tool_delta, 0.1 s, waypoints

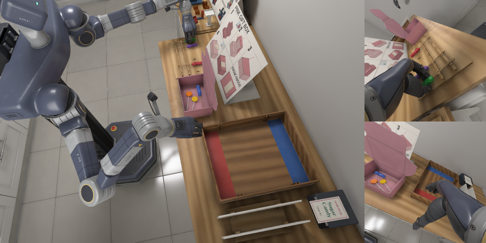R -36 745 364, -5 97 25, 98 0 18, 96, tips 15 -12 123, 21 106 124, 4 106 125, -13 107 122, -28 104 102. L -12 922 1051, 11 99 -8, -12 9 99, 17, tips 15 -30 125, 24 -62 126, 7 -61 125, -10 -40 66, -21 -39 60. Base. Camera 1798, -5 88 47, 100 5 0

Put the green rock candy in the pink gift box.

R500500500500500500500t500500500 L499500500500500500485t500501500i500500499m500505500r500500500l501500500 B500500500
